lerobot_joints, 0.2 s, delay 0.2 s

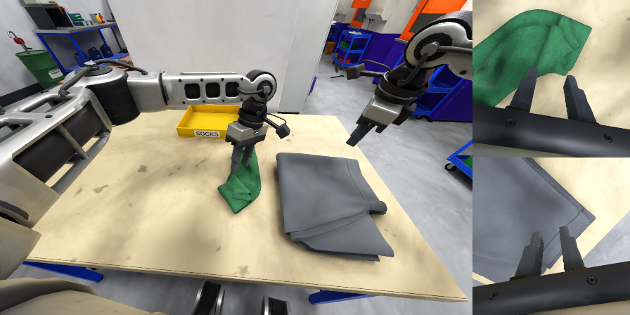R joints 105 47 -95 97 -87 87 -10, 496 -217 181, 18 2 -98, 85 -50 15, 23. L joints 91 17 -94 82 -78 101 -58, 426 67 96, -26 14 -95, -80 53 30, 36. Torso joints 353. Base. Head 11 45. Camera 120 16 428, 70 14 -70, 20 -98 0
{"right_j1.pos": 104.7, "right_j2.pos": 47.4, "right_j3.pos": -94.9, "right_j4.pos": 97.3, "right_j5.pos": -86.6, "right_j6.pos": 87.3, "right_j7.pos": -10.3, "right_grip.pos": 21, "left_j1.pos": 91.2, "left_j2.pos": 16.9, "left_j3.pos": -93.7, "left_j4.pos": 81.8, "left_j5.pos": -77.9, "left_j6.pos": 100.7, "left_j7.pos": -57.9, "left_grip.pos": 32, "t1.pos": 352.6, "forward.pos": 0.0, "left.pos": 0.0, "turn_left.pos": 0.0, "pan.pos": 11.5, "tilt.pos": 44.8}

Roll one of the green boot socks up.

{"right_j1.pos": 104.7, "right_j2.pos": 47.3, "right_j3.pos": -94.9, "right_j4.pos": 97.3, "right_j5.pos": -86.6, "right_j6.pos": 87.3, "right_j7.pos": -10.3, "right_grip.pos": 21, "left_j1.pos": 92.2, "left_j2.pos": 20.7, "left_j3.pos": -92.0, "left_j4.pos": 82.1, "left_j5.pos": -78.1, "left_j6.pos": 99.0, "left_j7.pos": -57.5, "left_grip.pos": 36, "t1.pos": 352.5, "forward.pos": 0.0, "left.pos": 0.0, "turn_left.pos": 0.0, "pan.pos": 11.5, "tilt.pos": 44.7}
